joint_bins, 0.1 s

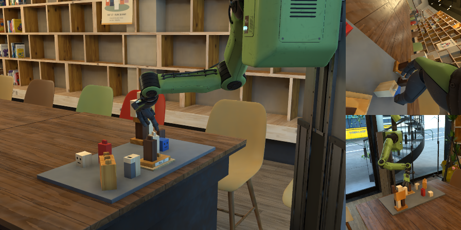R joints -9 48 101 -94 59, 338 -538 131, -36 -27 -89, 50 -86 6, 58, tips 15 10 125, 23 83 126, 7 83 125, -10 40 66. Torso joints 741. Base. Camera 380 850 470, -9 -97 -21, -100 9 0

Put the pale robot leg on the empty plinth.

131 127 125 124 130 154 128 128 128 128 128 128 128 128 128 128 128 128 128 128 128 128
